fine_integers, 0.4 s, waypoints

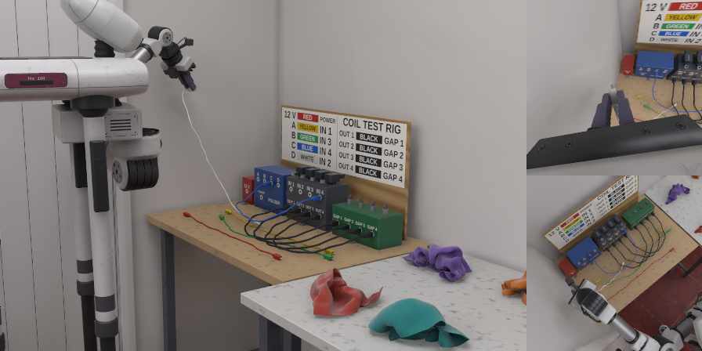R 560 536 460, 55 34 -77, 53 -85 0, 13. Base. Camera -157 -1826 617, 38 90 -19, 92 -39 0
55969,53606,46016,-26792,-7663,-9762,1287,0,0,0

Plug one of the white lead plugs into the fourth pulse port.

53630,53920,52462,-27862,-5153,-10219,0,14,0,-2
